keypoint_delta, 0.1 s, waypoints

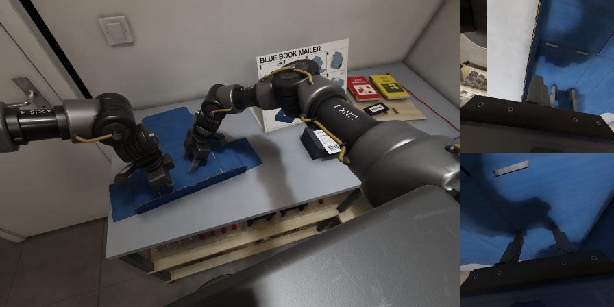R -156 651 454, -43 88 -19, 42 0 -91, 59. L -188 571 322, 14 99 7, -42 0 91, 0. Base. Camera 669, 0 80 60, 100 0 0

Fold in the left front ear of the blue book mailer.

R500511498501503503505501495 L487492445499501497499501497 B500500500
